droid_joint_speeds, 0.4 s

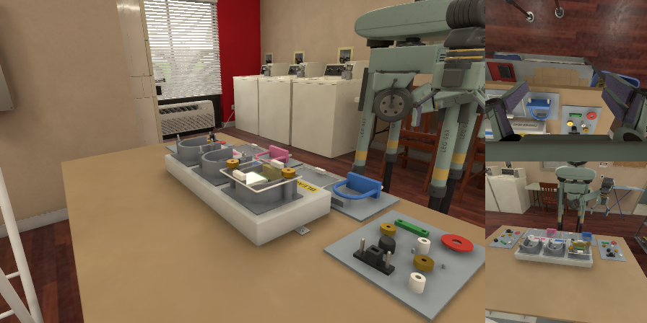R joints -113 104 57 126 58 106 158, 444 228 145, 0 0 -100, 0 100 0, 120. Torso joints 589. Base. Camera 1183 430 309, -57 -75 -34, -79 61 -3

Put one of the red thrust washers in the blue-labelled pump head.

[-0.02, -0.01, -0.01, 0.00, 0.00, 0.01, 0.01, 0.00, 0.000, 0.181, -0.112, -0.005]
